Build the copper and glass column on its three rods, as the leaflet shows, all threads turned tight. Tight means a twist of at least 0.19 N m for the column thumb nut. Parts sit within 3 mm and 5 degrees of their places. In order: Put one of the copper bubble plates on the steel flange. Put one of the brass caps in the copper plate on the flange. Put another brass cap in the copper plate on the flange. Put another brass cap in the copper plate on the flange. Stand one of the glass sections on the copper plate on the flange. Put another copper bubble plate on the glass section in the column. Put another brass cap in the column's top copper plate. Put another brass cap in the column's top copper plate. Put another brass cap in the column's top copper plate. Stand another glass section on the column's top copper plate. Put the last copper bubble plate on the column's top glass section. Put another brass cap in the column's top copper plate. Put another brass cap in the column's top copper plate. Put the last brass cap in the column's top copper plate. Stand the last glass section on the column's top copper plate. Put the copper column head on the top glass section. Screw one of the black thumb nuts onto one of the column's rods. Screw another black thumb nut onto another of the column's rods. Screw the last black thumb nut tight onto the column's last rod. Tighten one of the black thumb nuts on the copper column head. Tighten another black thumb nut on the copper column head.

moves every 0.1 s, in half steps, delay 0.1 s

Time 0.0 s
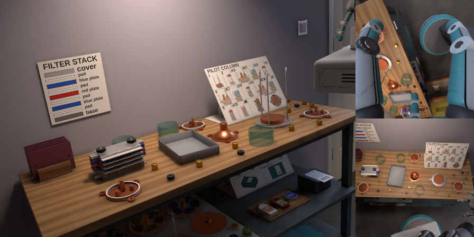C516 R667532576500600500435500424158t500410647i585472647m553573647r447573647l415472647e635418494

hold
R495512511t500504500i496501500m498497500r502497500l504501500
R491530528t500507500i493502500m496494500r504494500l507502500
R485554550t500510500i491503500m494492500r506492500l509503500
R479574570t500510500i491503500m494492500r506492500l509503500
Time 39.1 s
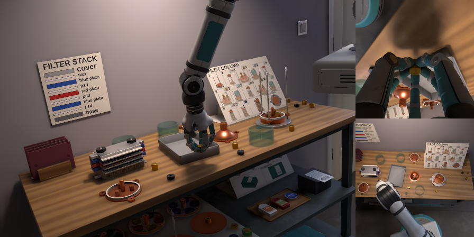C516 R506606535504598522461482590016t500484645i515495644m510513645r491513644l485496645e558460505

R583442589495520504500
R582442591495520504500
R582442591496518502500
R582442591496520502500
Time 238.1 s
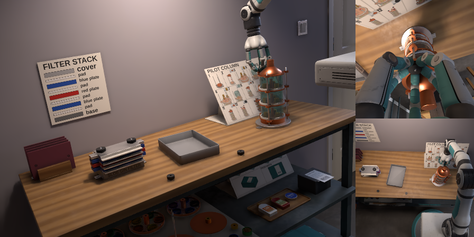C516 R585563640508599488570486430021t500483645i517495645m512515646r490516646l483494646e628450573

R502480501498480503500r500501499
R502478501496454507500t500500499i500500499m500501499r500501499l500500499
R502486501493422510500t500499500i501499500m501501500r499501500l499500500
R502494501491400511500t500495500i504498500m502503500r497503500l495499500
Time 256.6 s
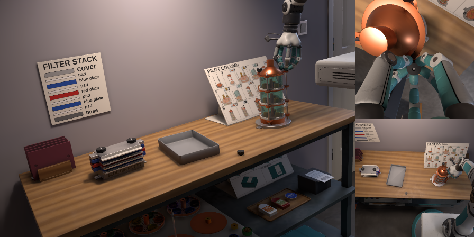C516 R611562626486599500599514495019t500480646i516494645m509513644r489513644l483493645e648433554

R500496496483606501500t499518489
R499496497484606502500t499518489i480511486m491482488
R499496497484606502500t499518489i481510487
R499496497487584501500
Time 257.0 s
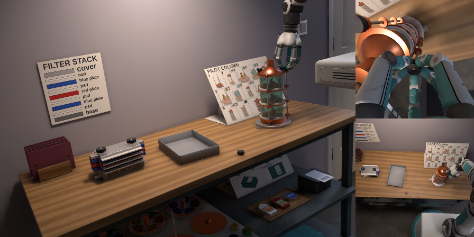C516 R612562626486599500565510425020t500481646i515495645m509514644r488513645l482493646e648433554

R499496497493542500500
Rt499518489m491481488r511479485l526509481
hold
hold
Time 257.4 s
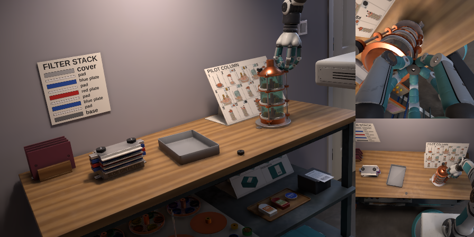C516 R612562626487599500541505409020t500481645i515495645m509514644r488514645l482493646e648433555

R501494498500498507500t499509495i490505495m495490495r506489493l514505492
R501490498501496510500t500499500i499500500m500499500r500499500l501500500
R503482499502488508500i501500500m501500500r500501500l499500500
R504476498504472505500m500500499
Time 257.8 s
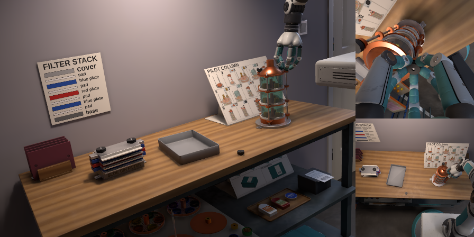C516 R612562626483599500543507410023t500479646i517494646m509515645r487515646l480492647e649433554

R504478498511442502500t500500499i500500499m500500499r500500499l500500499
R503488499516412501500t500499500r499501500l499500500
R503494499519398500500t500496501i505498501m504504501r497504501l496499500
R503498499519396500500i506498501m504505501r498505501
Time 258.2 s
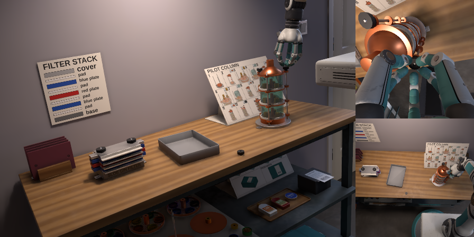C516 R612558626482598500580514442023t500479645i517494645m510515645r487515646l480493646e650432552

R501498498519396500500i506499502m504504502
R501500498517396499500i504499501m503503501l498500500
R503498499517396499500t500499500
R503498499519396500500r500501500
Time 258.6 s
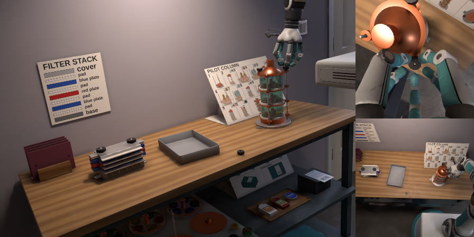C516 R612558626483599499597517516033t500476646i523492646m514520646r485520646l477492646e650432552

R503498499519396500500
R502498497517396499500
R501498498517396499500
R503498499516396501500
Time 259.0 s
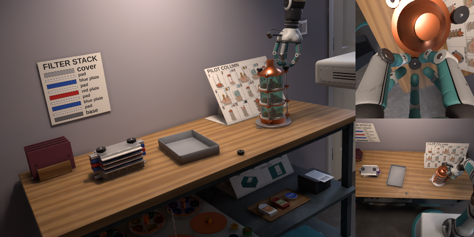C516 R612558626484599499557510581034t500475646i524492646m515520646r485520646l476492646e650432552

R503500499516396501500
R503498499519396500500
R501498498519396500500
R501498498517396499500
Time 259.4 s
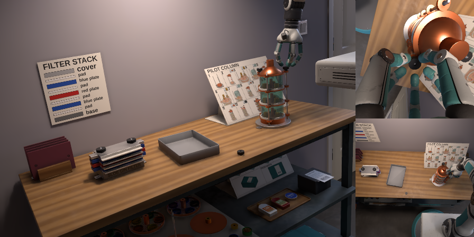C516 R612558626484599500484497599034t500475646i524492646m515520646r485520646l476492646e650432552

R501498498517396499500
R503498499516396501500
R504498498516396501500
R503498499517396499500
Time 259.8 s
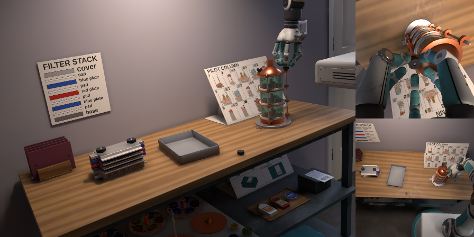C516 R612558626484599500420487558034t500475646i524492646m515520646r485520646l476492646e649432552

R501498498517396499500
R501498498516396498500
R503498499516396498500
R503500499516396501500
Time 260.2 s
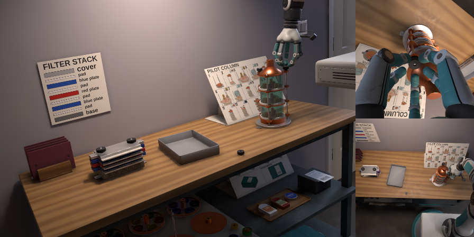C516 R612558626485599500402485484034t500475646i524492646m515520646r485520646l476492646e649432552

R501502498516396501500
R501506498516396501500
R501510498516394501500
R501516498516396501500
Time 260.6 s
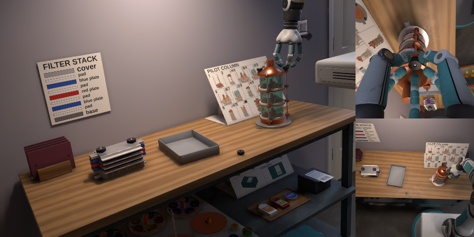C516 R611559626485599500443491419034t500475646i524492646m515520646r485520646l476492646e649433553

R501514498512416500500
R501508498507456500500
hold
hold
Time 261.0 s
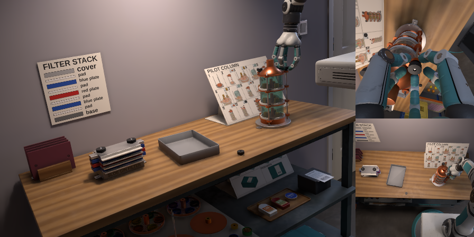C516 R611562626485599500488498401034t500475646i524492646m515520646r485520646l476492646e648433555

R501498498500500500500
R503498499
Rt500502500i497501500m499498500r502498500l502501500
R504498498500502500500t500504500i496502500m497497500r503496500l504502500
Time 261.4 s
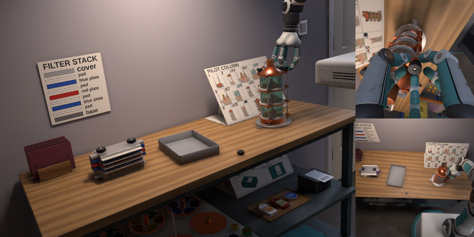C516 R611562626485599500488498401034t500475646i524492646m515520646r485520646l476492646e648433555

R502498497500504500500t500504500i496502500m497497500
R501498498499506502500t500504500i495502500m497496500r502496500l504501500
R501498498496524500500t500502499i496501498m498497498r502497498l503501498
R503498499490564501500t500510495i486504492m492488492r509488492l514504492
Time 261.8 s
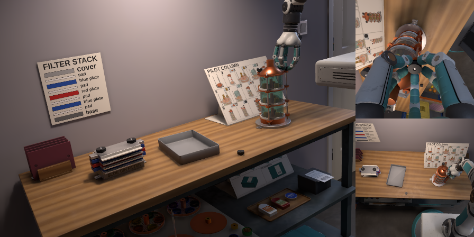C516 R611562626485599500483497401025t500480646i519494647m512517647r488516647l480494646e648433554

R503498499486594500500t500515492i479507487m487482487r513482487l521507487
R503498499486604500500t500516491i477508485m485481486r514480485l522507486
R503496499484606499500t500519488i473509481m482477481r516476480l526508482
R504496498484606499500r515476481l525508483
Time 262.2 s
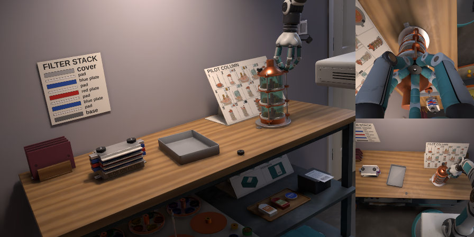C516 R611562626485599500425489434020t500482645i517495645m511515645r490515645l483495644e648433555

R503496499484606499500t500517489i474508482m483478481l524508484
R501496498486606500500t500517490i474508482m483477481
R501496498484606502500i473508481m482477480
R502496497483606501500
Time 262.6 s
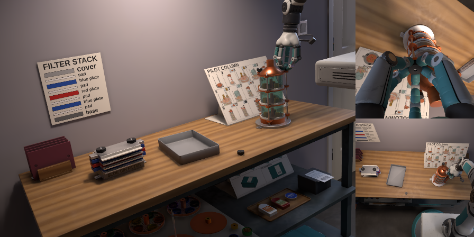C516 R611562626486599500401486508020t500483644i517495645m512515646r491515645l484495644e648433554

R501496498483606501500
R501496498484606502500
R501496498484606502500i473510480r513476482l522507486
R501496498483606501500r512477483l521507487
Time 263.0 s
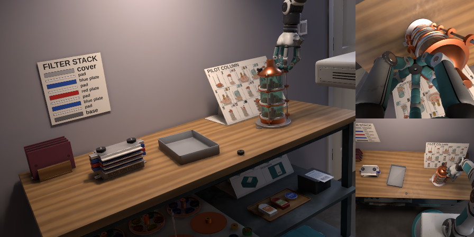C516 R611562626486599500437491577020t500482645i518494646m512515646r492515645l485495643e648433554

R501496498483606501500
R501496498484606502500i473511480m482478481r511478485l520507488
R501496498484606502500
R501496498484606502500r510479486l519507489
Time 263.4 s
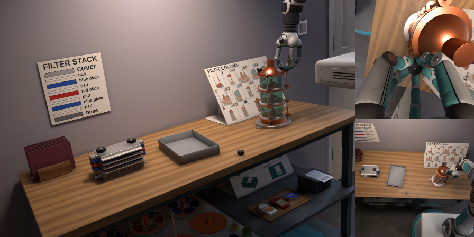C516 R611562626487599500510501600019t500482645i518494646m512515646r492514644l485495643e648433555

R501496498484606502500t501517490i474511481m483479482r509479487
R501496498486606503500t501517489m483480482r509480487l518507489
R501496498486606503500t501517489i475511481m484481483r509481488
R501496498484606502500t501517489i476510482m484481484l518509489
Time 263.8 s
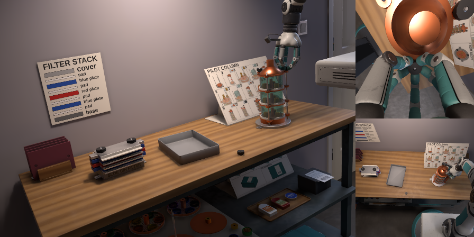C516 R611562626487599500577510563019t500481646i518494646m511514645r491513644l484493644e648433554

R501496498484606502500t501517490m485482485r509482489
R501498498484606502500
R501498498486606503500
R501498498486606503500t501517489i476509483m486482486r511483489l519511487
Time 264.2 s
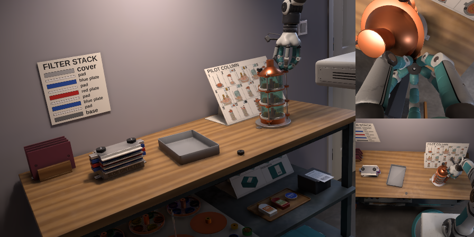C516 R611562626486599499598514488019t500481646i517495645m510514644r489512644l483492645e648433555

R501496498484606502500t501517490i477508484m487482487r512484489
R501496498486606500500
R501498498486604500500t501517490i477506485m487483487r513484488l519512487
R501498498490570501500
